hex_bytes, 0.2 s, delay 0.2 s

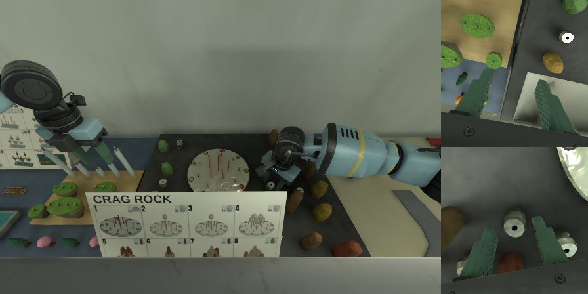R 191 511 310, 0 100 1, -68 -1 73, 44. L -339 335 278, 0 100 0, 100 0 0, 52. Base. Head 0 46. Camera 567, 0 72 70, 100 0 0

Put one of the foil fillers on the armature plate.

8008008388008008009B3800800800800800800860800800800800800
